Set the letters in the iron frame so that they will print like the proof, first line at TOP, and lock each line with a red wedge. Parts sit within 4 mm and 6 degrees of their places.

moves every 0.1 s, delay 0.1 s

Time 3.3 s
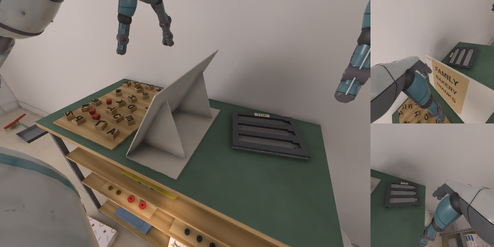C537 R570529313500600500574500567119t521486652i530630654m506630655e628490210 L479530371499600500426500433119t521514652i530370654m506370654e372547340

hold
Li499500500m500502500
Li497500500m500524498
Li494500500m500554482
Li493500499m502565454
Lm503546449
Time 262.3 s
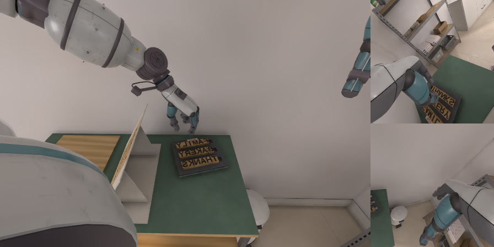C537 R585534326500600500574500568119t521486652i530630654m506630655e638525231 L500603373499599511405496531018t521469653i523415655m508446593e396486338

L461459488503477498500
L451461491503474497500
L441467498502472496500
L434481507502471495500e473487429
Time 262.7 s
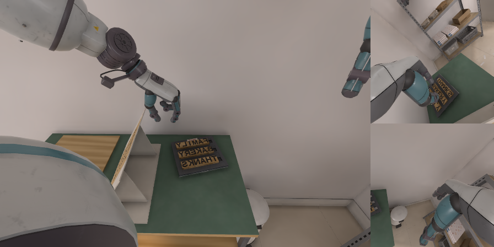C537 R585534326500600500574500568119t521486652i530630654m506630655e638525231 L483587369499599515400499497018t521469653i523415655m508446593e387469311

L432496517501471496500e478496445
L432509523501470496500e485500462
L434517525501470496500e490501473
L435523521501470496500
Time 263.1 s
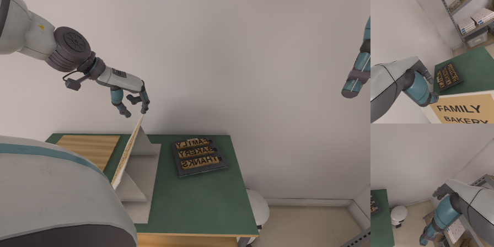C537 R585534326500600500574500568119t521486652i530630654m506630655e638526231 L456586375500599516410507457018t521469653i523415655m508446593e377467287

L435528515500471497500
L435532510500471497500
L436535506499470497500
L437539502499470497500
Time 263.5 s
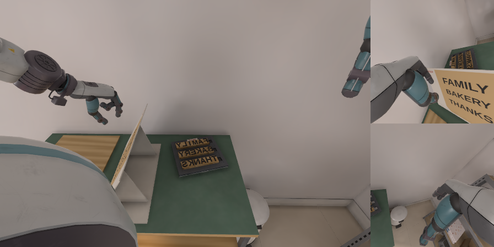C537 R585534326500600500574500568119t521486652i530630654m506630655e638525231 L430597380500599516435513425018t521469653i523415655m508446593e372470280

L438540499498470497500
L440541498497470497500
L440541498497470498500e496510513
L440541498496471499500
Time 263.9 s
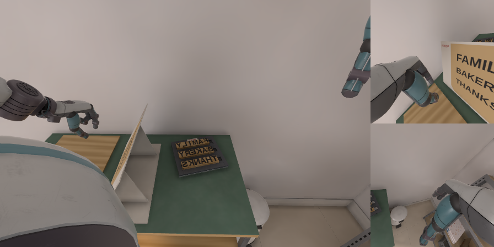C537 R585534326500600500574500568119t521486652i530630654m506630655e638525231 L406612379501599513473513405018t521469653i523415655m508446593e366476278

L439541498496471499500
L440541498496470499500
L440541498496470500500
L440541498497470500500e499516533
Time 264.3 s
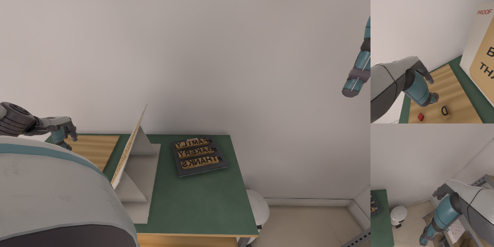C537 R585534326500600500574500568119t521486652i530630654m506630655e638525231 L381628377500600508514508401018t521469653i523415655m508446593e363482284

L440541498497470500500e497521531
L441540498497471501500e495525529
L445538499498473501500e496526529
L454534499499477502500e498524528
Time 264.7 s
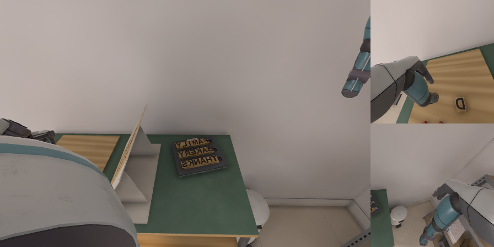C537 R585534326500600500574500568119t521486652i530630654m506630655e638525231 L357644375500600504552503415018t521469653i523415655m508446593e361491294

L465529500499483502500e499521524
L479522501499490502500
L490515502500495502500
L498507501500498501500
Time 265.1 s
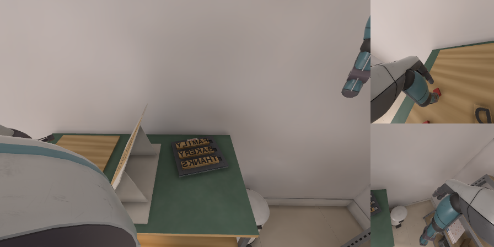C537 R585534326500600500574500568119t521486652i530630654m506630655e638525231 L344655374498600503569503428018t521469653i523415655m508446593e359500301

hold
hold
hold
L499504499
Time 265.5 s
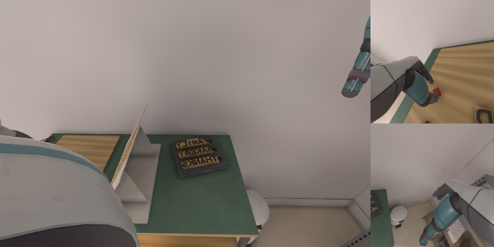C537 R585534326500600500574500568119t521486652i530630654m506630655e638525231 L344656374498600503570504429018t521469653i523415655m508446593e359501303

L498508498499500500500
L498513498
L500515500t500498500i500504499
L501515501t500495500i501507499
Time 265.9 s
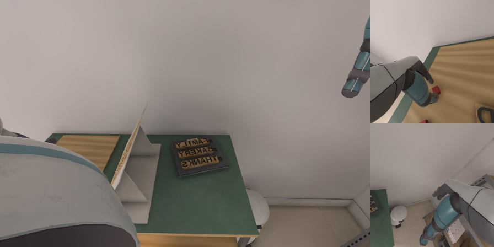C537 R585534326500600500574500568119t521486652i530630654m506630655e638525231 L344660373498600502570503429017t521469653i523416655m508446593e359503304

L500512500
L500507500t500496500i500504500
Lt500496500
Lt500496499i500503499m500500499
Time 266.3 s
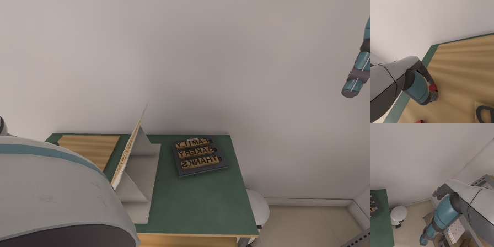C537 R585534326500600500574500568119t521486652i530630654m506630655e638525231 L344664373498600502570503429010t522464653i523422655m508446593e358507305

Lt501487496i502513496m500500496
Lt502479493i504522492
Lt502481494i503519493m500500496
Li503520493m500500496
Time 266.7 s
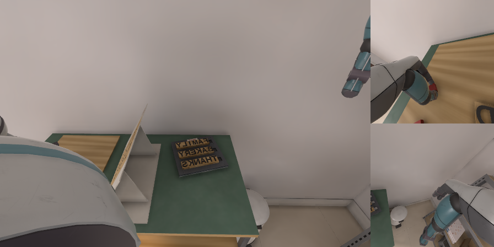C537 R585534326500600500574500568119t521486652i530630654m506630655e638525231 L344664373498600502570503429007t521462652i524423654m509446590e358507305

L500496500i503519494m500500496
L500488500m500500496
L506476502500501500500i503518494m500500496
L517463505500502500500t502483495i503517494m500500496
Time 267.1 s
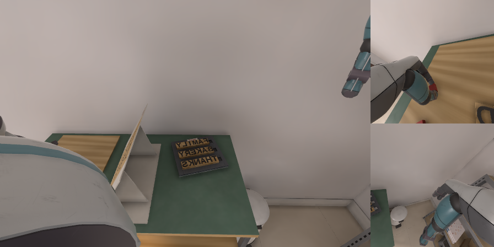C537 R585534326500600500574500568119t521486652i530630654m506630655e638525231 L344661373498600502570503429007t521462653i524423654m509446585e358506305

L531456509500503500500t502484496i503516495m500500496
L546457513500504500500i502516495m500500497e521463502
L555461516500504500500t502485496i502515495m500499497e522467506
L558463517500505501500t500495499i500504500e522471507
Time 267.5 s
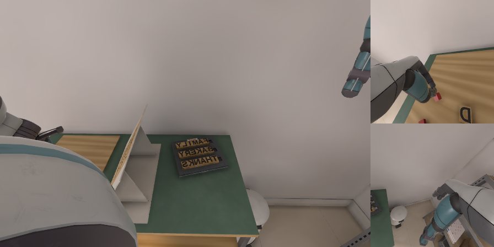C537 R585534326500600500574500567119t521486652i530630654m506630655e638525232 L358644378497600502567504426000t523451650i526435651m509445580e364493303

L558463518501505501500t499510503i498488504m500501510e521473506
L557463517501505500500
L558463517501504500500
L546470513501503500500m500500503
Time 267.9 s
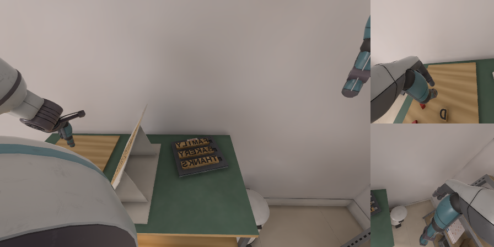C537 R585534326500600500574500567119t521486652i530630654m506630655e638525231 L381629385496600504562505422003t522459653i524424655m509446588e372481306

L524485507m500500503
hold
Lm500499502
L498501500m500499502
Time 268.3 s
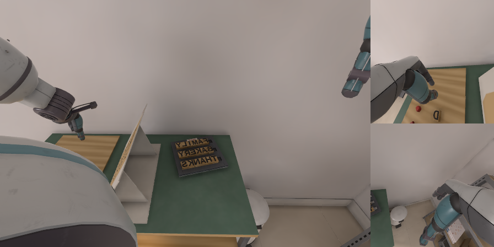C537 R585534326500600500574500567119t521486652i530630654m506630655e637525231 L390623388495600504560506420006t522461653i524423655m509446592e376477307

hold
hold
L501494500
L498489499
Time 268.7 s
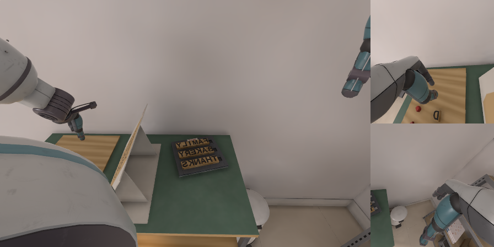C537 R585534326500600500574500568119t521486652i530630654m506630655e638525231 L390623388496600504560506420006t522461653i524423655m509446593e376477307

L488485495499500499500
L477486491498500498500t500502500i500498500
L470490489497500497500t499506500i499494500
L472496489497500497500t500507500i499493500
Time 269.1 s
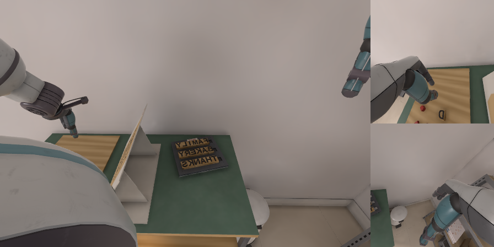C537 R585534326500600500574500568119t521486652i530630654m506630655e638525231 L384618385497600503560504420008t522462653i524422655m509445593e378472302

L479502492t500505500
L488504496499500499500
L495503499
hold
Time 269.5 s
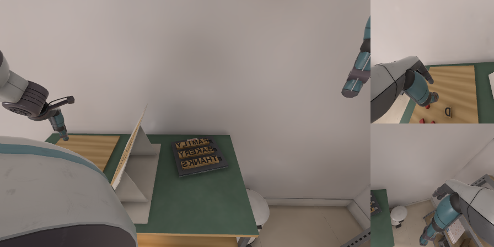C537 R585534326500600500574500568119t521486652i530630654m506630655e638525231 L377618382500600500560500420017t521468653i523416655m509445593e378470298

hold
hold
L497502504499505501500t500502500i500499500
L493506510498511503500
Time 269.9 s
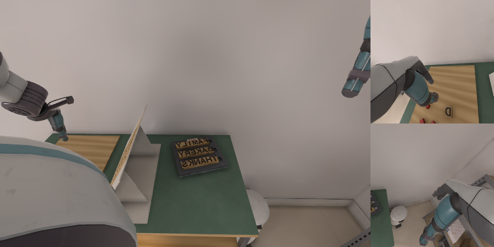C537 R585534326500600500574500568119t521486652i530630654m506630655e638525231 L377618382500600500560500420017t521468653i523416655m509445593e378470298

L486511518497522506500t500501500
L482515524497532508500
L477517529498540510500
L475518531499544512500
